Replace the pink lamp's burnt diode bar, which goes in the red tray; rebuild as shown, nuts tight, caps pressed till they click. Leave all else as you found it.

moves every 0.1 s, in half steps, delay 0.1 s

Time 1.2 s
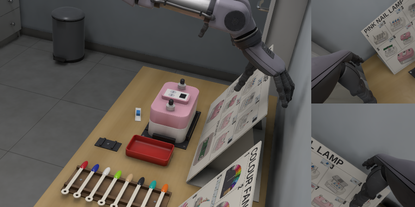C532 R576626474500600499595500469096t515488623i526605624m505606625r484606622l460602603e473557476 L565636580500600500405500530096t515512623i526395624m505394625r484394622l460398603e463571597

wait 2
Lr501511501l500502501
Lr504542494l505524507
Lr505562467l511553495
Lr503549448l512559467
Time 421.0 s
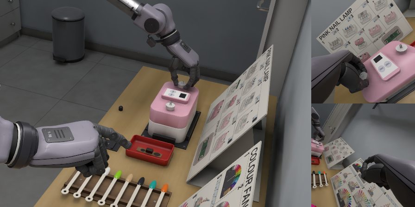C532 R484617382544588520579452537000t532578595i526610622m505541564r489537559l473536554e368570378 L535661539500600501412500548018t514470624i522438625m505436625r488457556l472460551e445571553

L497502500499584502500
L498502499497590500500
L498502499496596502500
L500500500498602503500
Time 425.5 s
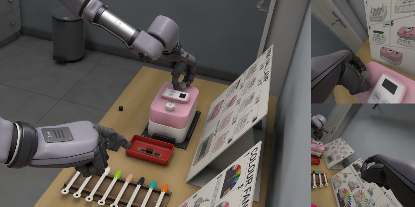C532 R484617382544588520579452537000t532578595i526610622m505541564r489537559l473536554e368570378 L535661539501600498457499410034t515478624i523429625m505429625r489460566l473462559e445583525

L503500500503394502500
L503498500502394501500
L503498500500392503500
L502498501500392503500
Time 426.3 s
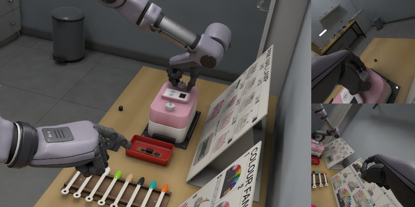C532 R484617382544588520579452537000t532578595i526610622m505541564r489537559l473536554e367570378 L535661539501600500581499441034t515478624i523429625m505429625r489460566l473462559e482578515

L499498502499470502500
hold
L498500499499498502500
hold
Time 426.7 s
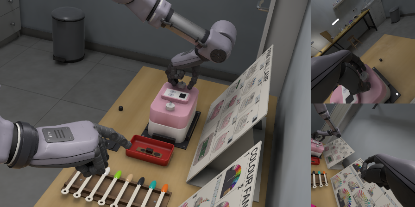C532 R484617382544588520579452537000t532578595i526610622m505541564r489537559l473536554e368570378 L535661539500600499588500452034t515478624i523429625m505429625r489460566l473462559e486577515

Lm500501500
Lt500496500i500504500m500504500
Lt500493500i499508500m500505500
L500500500500502500500t500491500i500505500m500505500
Lt500497500i500505500m500505500
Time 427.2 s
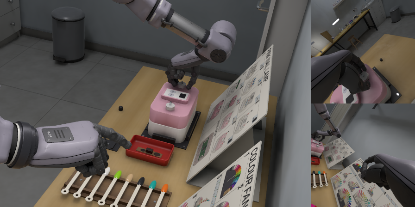C532 R484617382544588520579452537000t532578595i526610622m505541564r489537559l473536554e368570378 L535661540500600499588500452024t515473624i522434625m505433625r489460566l473462559e486577516

Lt500502500i500501500m500505500
L500500500500502500500t501493498i500505499m500503499
L501500498500516500500t502481494i499509497m500506497r500500497l500500498
L501500498500532500500t502477493i499510497m500508496
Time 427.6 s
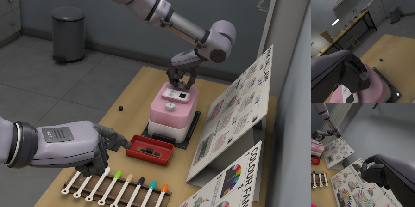C532 R484617382544588520579452537000t532578595i526610622m505541564r489537559l473536554e368570378 L535661540500600499585500447019t515471624i522436625m505436625r489460565l473462559e485577515

L498500499500556500500t501482495m500507497r500500497l500500497
L500500500501580498500t501479493i499512496m500509496r500500497
L498500499501596498500t502477492i499513496m500511496l500500498
L498500499501602498500t502474490i499515495m500512495r500500497l500500498
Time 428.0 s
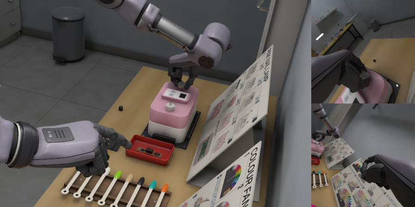C532 R484617382544588520579452537000t532578595i526610622m505541564r489537559l473536554e368570378 L535661539500600499545499411018t515470624i522436625m505437625r489460561l473462556e471582515

L498500499501606498500r500499497l500500498
L497500500500608500500l500499498
L497500500500608500500r500499498l500499498
L497500500500606497500
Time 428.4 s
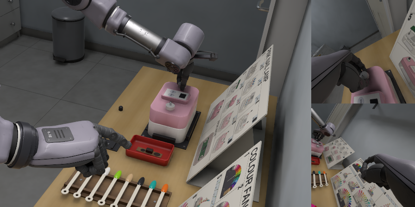C532 R484617382544588520579452537000t532578595i526610622m505541564r489537559l473536554e368570378 L535661539499600500478500402018t515469624i522436625m505437625r488459558l473462554e451584521

L497500500500608497500r500499498l500499498
L497500500498606499500
L499500502498604499500
L499500502498600499500
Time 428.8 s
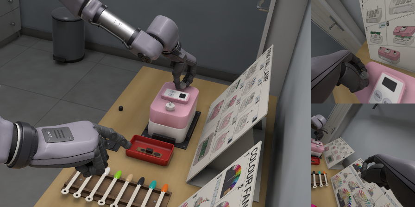C532 R484617382544588520579452537000t532578595i526610622m505541564r489537559l473536554e368569378 L535661539499600500415499448018t515469624i522436625m505437625r488458556l472461551e438580535

L499500502498590499500
L498500503497582498500
L498500503497578500500
L499500504499576502500
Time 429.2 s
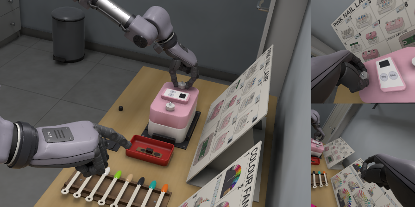C532 R484617382544588520579452537000t532578595i526610622m505541564r489537559l473536554e368569378 L534661539500600500401500511018t515469624i522436625m505437625r488458556l472461551e440574548

L500500503499576502500
L500500503497576500500
L500500503497582500500
L500500503499588502500
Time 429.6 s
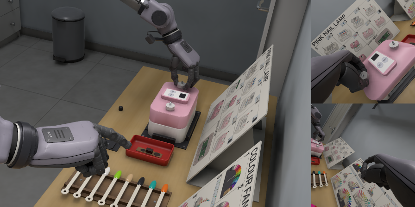C532 R484617382544588520579452537000t532578595i526610622m505541564r489537559l473536554e368570378 L534661540500600501428500569018t515469624i522436625m505437625r488458556l472461551e451568557

L502500501499594502500
L502500501497602500500
L502500501499606502500
L502500501499604502500
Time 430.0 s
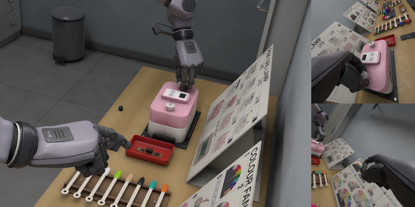C532 R484617382544588520579452537000t532578595i526610622m505541564r489537559l473536554e368570378 L535661540501600500483500599018t515469624i522436625m505437625r488458556l472461551e469569552

L502500501500608503500
L503500500500606503500
L501500498500604503500
L500498497500600503500
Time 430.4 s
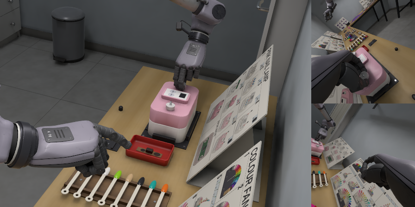C532 R484617382544588520579452537000t532578595i526610622m505541564r489537559l473536554e368570378 L535661540501600499566500575018t515469624i522436625m505437625r488458556l472461551e491569534

L500498497503580502500
L501500496503560502500
L498500499502534501500
L500500500502514501500
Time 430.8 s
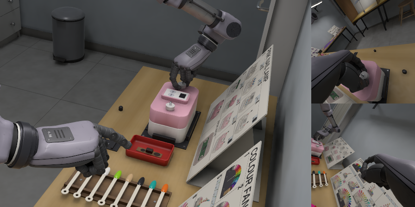C532 R484617382544588520579452537000t532578595i526610622m505541564r489537559l473536554e368570378 L535661540501600499592500538018t515469624i522436625m505437625r488458556l472461551e498568524

hold
hold
L500500500500500500500t503476491i499514495r500499500l500499499
Lt501488497i499507498m500506498
L500500500500498500500t499500500i500499500m500500501r500501500l500501500
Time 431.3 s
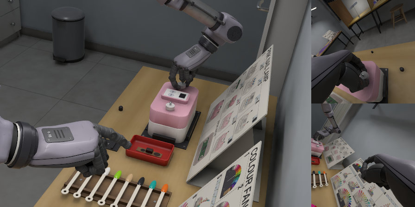C532 R484617382544588520579452537000t532578595i526610622m505541564r489537559l473536554e368570378 L535661540500600500593500537018t515470624i522436625m505436625r488457556l472460551e498568524

Lt500501500m500499500r500501500l500501501
L500500500500496500500
L500500500500482500500t500500499i500499500m500499499
L500500500500464500500t500501500m500499500
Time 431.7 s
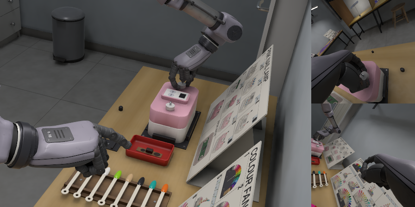C532 R484617382544588520579452537000t532578595i526610622m505541564r489537559l473536554e368570378 L535661540500600500589500546023t515472624i522433625m505434625r488458556l472461551e498568525

L500500500500440500500t500505500i500495500m500495500r500500501l500500501
L499500502500418500500t500507500i501494500m500494500r500501505l500501504
L498500503498402499500t500505500i500496500m500496500r500501505l500501505
L497500500498396499500i500499500r500501506l500501505
